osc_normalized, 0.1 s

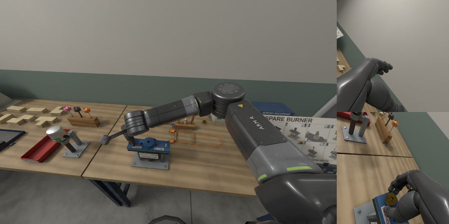R 454 63 975, 1 0 -100, 92 39 0, 33, tips 15 23 124, 24 70 125, 6 71 125, -10 41 61, -22 39 56. L 333 185 1447, 70 -70 -8, -70 -68 -19, 96, tips 15 12 123, 21 -106 124, 4 -106 125, -13 -107 122, -28 -104 102. Base. Head -15 38. Camera 83 -21 1429, 75 -21 -63, -26 -97 1

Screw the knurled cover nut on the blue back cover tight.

[0.000, 0.000, 0.000, -0.004, 0.001, 0.241, 0.32, 0.000, 0.000, 0.000, 0.000, 0.000, 0.000, 0.000, 0.000, 0.000, 0.000, -0.001, 0.006, 0.000, 0.000, 0.000, 0.000, 0.000, 0.000, 0.000, 0.000, 0.000, -1.00, 0.000, 0.000, 0.000, 0.000, 0.000, 0.000, 0.000, 0.000, 0.000, 0.000, 0.000, 0.000, 0.000, 0.000, 0.000, 0.000, 0.000, 0.000, 0.000, 0.000]
